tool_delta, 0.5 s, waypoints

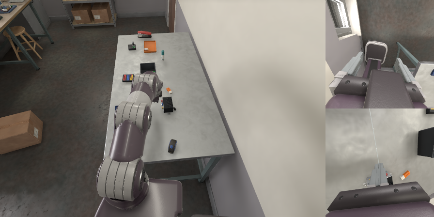R -63 822 703, -11 94 33, -8 -34 94, 0. L -471 700 -34, 0 100 0, 7 0 100, 94. Camera 1714, 0 79 61, 100 0 0

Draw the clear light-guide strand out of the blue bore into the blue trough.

R546463473508492534500 L500500500500500500500
